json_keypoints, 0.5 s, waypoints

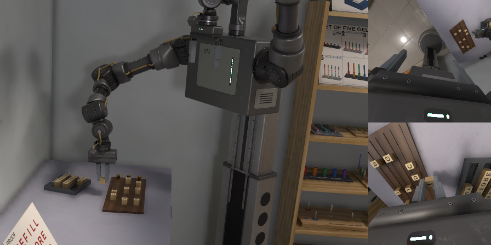R 407 -326 835, -4 4 -100, 74 -68 -6, 21. L 299 104 1378, 0 0 -100, 0 -100 0, 110. Camera 1383 1297 1562, -63 -74 -24, -77 63 8
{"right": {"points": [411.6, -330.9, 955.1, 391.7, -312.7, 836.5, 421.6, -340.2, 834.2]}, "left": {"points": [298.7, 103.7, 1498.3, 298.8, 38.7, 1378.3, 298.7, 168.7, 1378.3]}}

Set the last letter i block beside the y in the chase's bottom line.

{"right": {"points": [472.3, -434.9, 950.4, 455.6, -414.1, 833.0, 468.0, -429.5, 830.2]}, "left": {"points": [298.9, 104.9, 1498.1, 299.1, 39.8, 1378.2, 298.7, 169.8, 1378.1]}}
